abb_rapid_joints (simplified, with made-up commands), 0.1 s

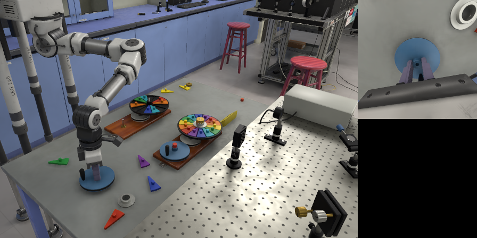R joints -18 90 104 103 -87 -76 -131, 655 -269 34, 0 0 -100, 71 -70 0, 23. Torso joints 637. Base. Camera 1212 -791 693, -37 77 -52, 89 45 2
MoveAbsJ [-17.6,89.9,104.4,102.8,-86.7,-76.0,-131.0], v10, fine, tool0;
g_MoveTo 22.9;
Set_torso [636.6];
Set_base [0.0,0.0,0.0];

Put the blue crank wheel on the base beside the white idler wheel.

MoveAbsJ [-24.0,92.4,103.1,109.9,-87.9,-76.9,-135.2], v300, fine, tool0;
g_MoveTo 17.1;
Set_torso [634.7];
Set_base [0.0,0.1,0.0];
